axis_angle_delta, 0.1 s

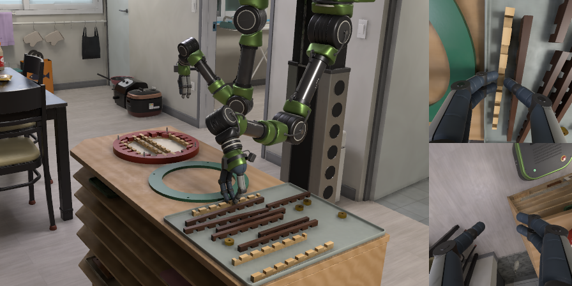R 219 -520 968, 0 0 -100, 27 96 0, 54, tips 0 -36 145, 12 35 147, -12 35 147. L 605 367 872, 0 0 -100, 1 100 0, 9, tips 0 14 146, 12 -12 147, -12 -13 147. Base. Camera 1504 1486 1527, -56 -76 -32, -81 58 3

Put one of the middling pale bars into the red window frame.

right position: 0.0 0.0 0.0; gripper: 5.4; thumb: 0.0 0.0 0.0; index: 0.0 0.0 -0.1; middle: 0.0 0.0 -0.1
left position: 0.0 0.0 0.5; gripper: 1.7; thumb: 0.0 0.3 0.0; index: 0.0 -0.4 0.0; middle: 0.0 -0.5 0.0
base: 0.0 0.0 0.0
